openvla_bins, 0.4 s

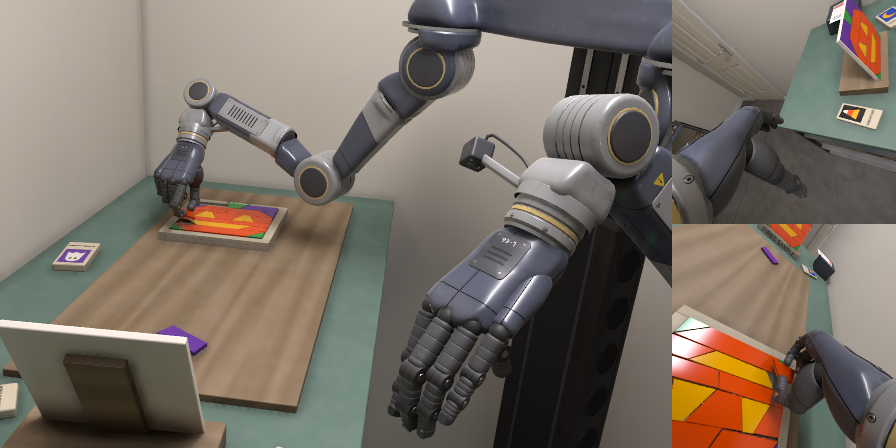R -290 -16 1329, -7 94 34, -26 31 -91, 9, tips 17 30 107, 18 63 108, 6 45 62, -10 43 56, -22 42 51. L 100 134 575, -7 93 35, 80 -16 58, 96, tips 15 12 123, 21 -106 124, 4 -106 125, -13 -107 122, -28 -104 102. Base. Camera 517, 7 -94 -35

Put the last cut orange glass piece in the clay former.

124 125 147 130 106 119 0 128 128 128 128 128 128 128 128 128 128 128 128 128 128 128 128 128 128 128 128 128 255 128 128 128 128 128 128 128 128 128 128 128 128 128 128 128 128 128 128
